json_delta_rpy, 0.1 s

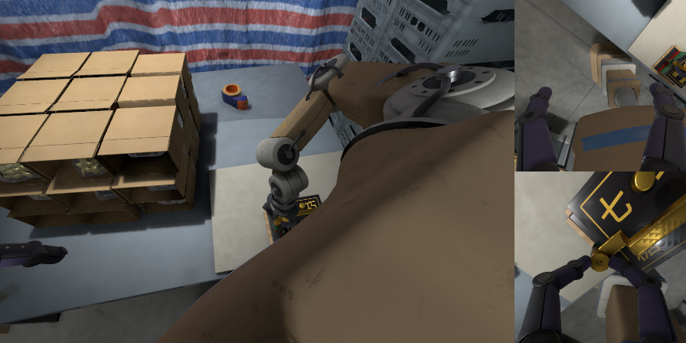R 170 -277 143, 1 0 -100, -99 -12 -1, 19, tips 0 -19 145, 0 17 146. L 254 128 548, 0 0 -100, 0 -100 0, 126, tips 0 75 146, 0 -74 147. Base. Head -48 56. Camera 62 -54 774, 37 -42 -83, -74 -67 0

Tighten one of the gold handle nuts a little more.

{"right": {"rotation": {"roll": 0.0, "pitch": 0.1, "yaw": -1.3}, "grip": 0.04}}
